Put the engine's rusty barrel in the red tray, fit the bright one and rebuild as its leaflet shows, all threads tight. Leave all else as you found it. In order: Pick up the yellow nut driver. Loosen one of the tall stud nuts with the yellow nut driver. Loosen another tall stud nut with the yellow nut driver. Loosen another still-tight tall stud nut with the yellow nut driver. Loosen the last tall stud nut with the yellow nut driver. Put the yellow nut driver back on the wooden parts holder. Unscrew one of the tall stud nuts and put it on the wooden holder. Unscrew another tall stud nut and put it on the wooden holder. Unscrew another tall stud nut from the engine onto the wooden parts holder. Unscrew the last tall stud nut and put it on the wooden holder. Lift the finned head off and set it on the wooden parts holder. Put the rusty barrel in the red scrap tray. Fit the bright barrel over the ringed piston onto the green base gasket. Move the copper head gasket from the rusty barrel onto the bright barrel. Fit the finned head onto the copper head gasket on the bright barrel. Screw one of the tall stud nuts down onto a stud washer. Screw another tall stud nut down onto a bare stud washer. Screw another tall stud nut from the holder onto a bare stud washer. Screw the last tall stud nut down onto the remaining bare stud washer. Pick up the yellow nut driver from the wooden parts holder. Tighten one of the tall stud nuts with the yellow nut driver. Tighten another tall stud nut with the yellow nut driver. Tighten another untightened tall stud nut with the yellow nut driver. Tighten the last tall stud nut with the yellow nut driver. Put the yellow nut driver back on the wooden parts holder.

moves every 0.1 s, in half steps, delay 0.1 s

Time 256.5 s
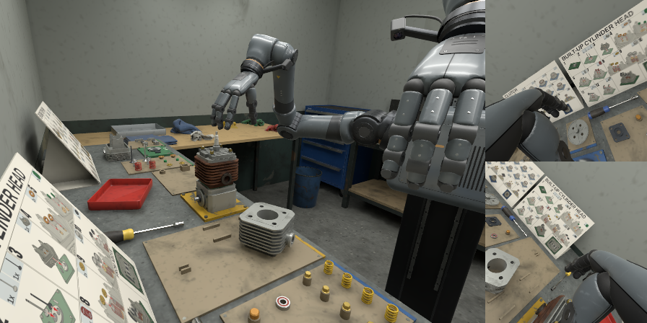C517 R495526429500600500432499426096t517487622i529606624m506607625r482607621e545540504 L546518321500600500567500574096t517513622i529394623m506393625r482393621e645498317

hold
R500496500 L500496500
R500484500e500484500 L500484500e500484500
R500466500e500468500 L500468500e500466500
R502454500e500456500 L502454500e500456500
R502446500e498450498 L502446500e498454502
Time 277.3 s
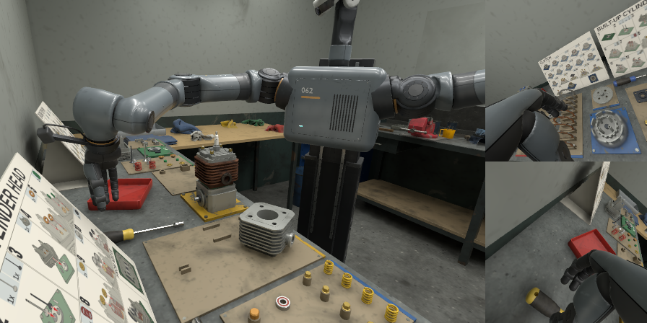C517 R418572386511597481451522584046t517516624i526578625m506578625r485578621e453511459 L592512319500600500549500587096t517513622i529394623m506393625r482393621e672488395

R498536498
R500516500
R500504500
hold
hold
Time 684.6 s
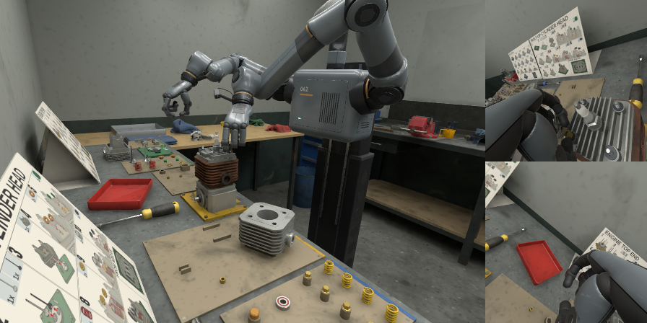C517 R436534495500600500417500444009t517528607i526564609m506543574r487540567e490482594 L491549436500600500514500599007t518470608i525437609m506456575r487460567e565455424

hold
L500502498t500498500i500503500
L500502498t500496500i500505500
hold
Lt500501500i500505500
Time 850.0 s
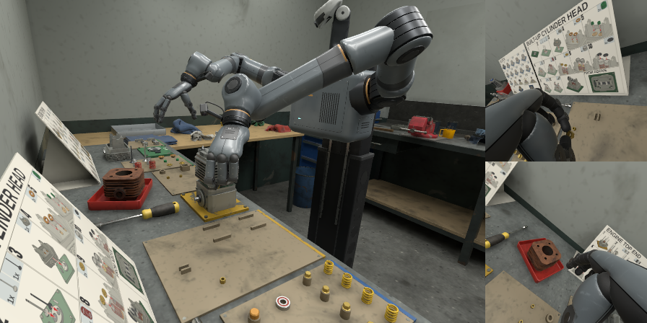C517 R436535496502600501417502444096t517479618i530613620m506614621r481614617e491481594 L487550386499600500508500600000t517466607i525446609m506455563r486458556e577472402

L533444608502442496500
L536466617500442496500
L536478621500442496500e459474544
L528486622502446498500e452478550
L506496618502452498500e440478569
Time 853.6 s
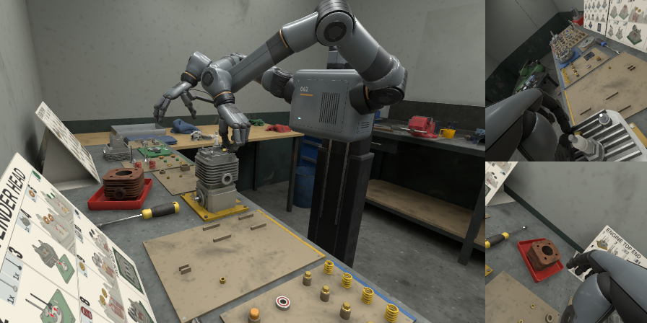C517 R436535496502600501417502444096t517479618i530613620m506614621r481614617e491481594 L490549437501600501434500576000t517464607i524448608m506455565r487457558e552462435

L500492500i500503498
L500492500t501496499
L500492500
L502492500
L502494500t500497499i500502499
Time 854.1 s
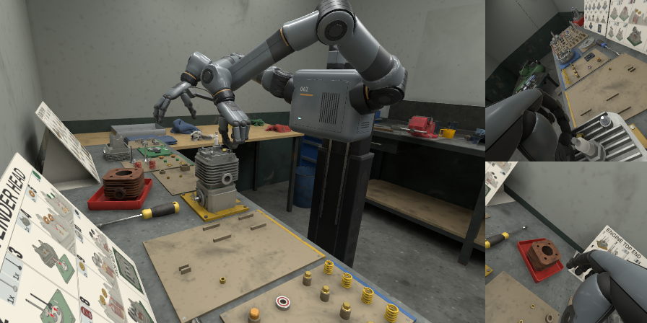C517 R436535496502600501417502444096t517479618i530613620m506614621r481614617e491481594 L490547437500600500434500576000t518462606i524450607m506455565r487457558e552461435

Li500503499m500500499r500500499
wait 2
Lt501497499m500500499
Lt501499500i500501500m500500501r500500501
Lt500503500i500494501m500501505r500501505
Lt500508501i501489501m500501508r500500506
Lt500508501i501489501m500500506r500502507
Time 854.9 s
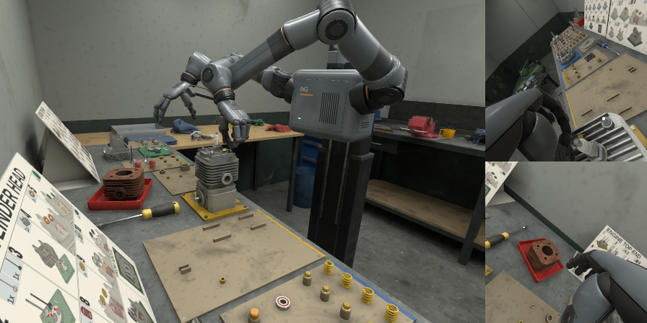C517 R436535496502600501417502444096t517479618i530613620m506614621r481614617e491481594 L490547436501600501434500576000t517464607i525445608m506456569r487458561e553461435

Lm500500506r500501505
Lm500500504
Li500499500r500500502
hold
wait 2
L500496500498504502500i500499500
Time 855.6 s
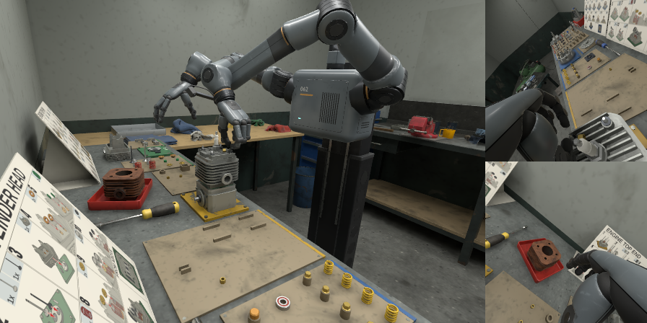C517 R436535496502600501417502444096t517479618i530613620m506614621r481614617e491481594 L490547437501600501434500576007t517470608i525438609m506456575r487459567e553461435

L502492500498510504500
L502490500498512504500
L502490502496512504500
L498494500496512504500
L496498498499512506500
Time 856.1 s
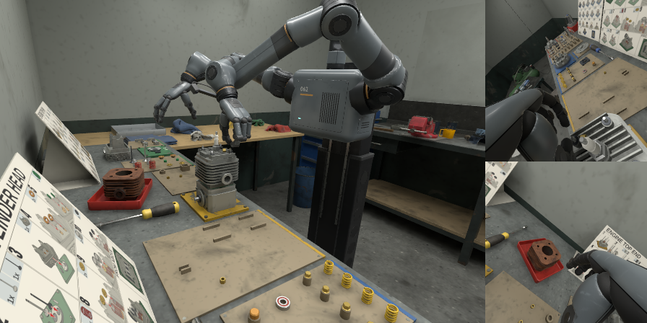C517 R436535496502600501417502444096t517479618i530613620m506614621r481614617e491481594 L490545437497600498442500581007t517470608i525437609m506456575r487459567e555458435

L496500498499512506500
L496502498496512504500
L494504499496512504500
L494504500496510504500
L496502498498512504500
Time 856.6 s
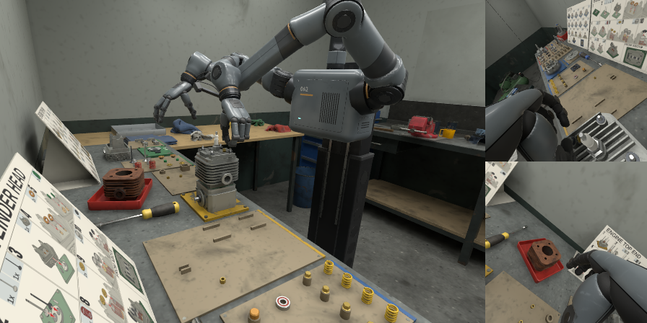C517 R436535496502600501417502444096t517479618i530613620m506614621r481614617e491481594 L489545436492600496451499587007t517470608i525437609m506456575r487459567e556457434

L496502498499512506500
L496504498497512506500
L494504499496512504500
L494504499498512504500
L494502499499510506500
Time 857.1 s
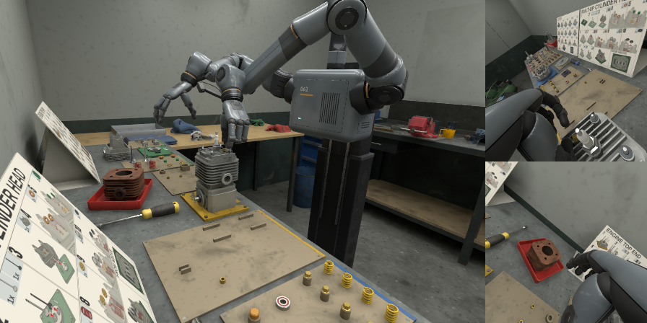C517 R436535496502600501417502444096t517479618i530613620m506614621r481614617e491481594 L487546436488599495462500592007t517470608i525437609m506456575r487459567e558456434

L496502498497510506500
L498502498496510504500
L498502500
hold
hold
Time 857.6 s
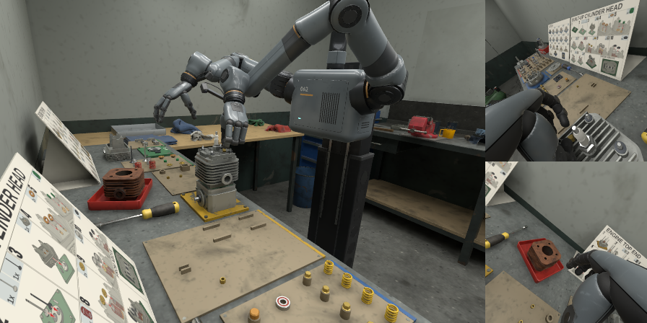C517 R436535496502600501417502444096t517479618i530613620m506614621r481614617e491481594 L486547436484598494469500595007t517470608i525437609m506456575r487459567e559455433

hold
L502502500
L502506498
L500508498
L500510500
L500510500e497500506
